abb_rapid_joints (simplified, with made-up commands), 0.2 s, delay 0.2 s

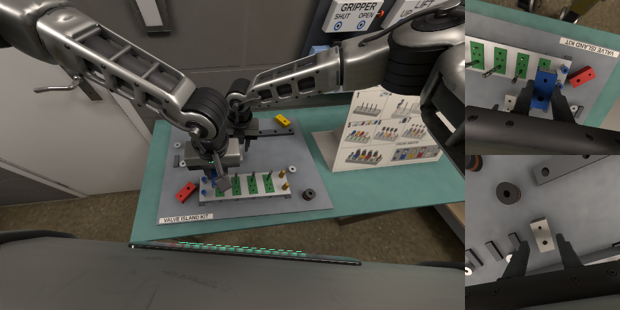R joints 94 6 -120 85 -83 62 75, 426 6 888, 0 -1 -100, 2 -100 1, 46. L joints 105 22 -117 128 -92 65 -68, 287 58 956, 0 0 -100, -15 99 0, 29. Torso joints 471. Base. Head 4 57. Camera 110 5 1330, 54 4 -84, 7 -100 0
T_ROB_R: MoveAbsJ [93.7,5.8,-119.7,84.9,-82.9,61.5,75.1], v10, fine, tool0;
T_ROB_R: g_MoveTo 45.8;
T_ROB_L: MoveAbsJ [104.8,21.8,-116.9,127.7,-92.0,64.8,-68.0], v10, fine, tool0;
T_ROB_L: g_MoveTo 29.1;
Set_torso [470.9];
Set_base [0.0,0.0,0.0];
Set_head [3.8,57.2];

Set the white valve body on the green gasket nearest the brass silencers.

T_ROB_R: MoveAbsJ [92.0,5.5,-120.5,84.1,-84.1,60.4,72.1], v80, fine, tool0;
T_ROB_L: MoveAbsJ [103.8,21.5,-117.7,127.4,-93.5,64.3,-67.5], v40, fine, tool0;
T_ROB_L: g_MoveTo 0.4;
Set_base [-0.1,0.0,0.0];
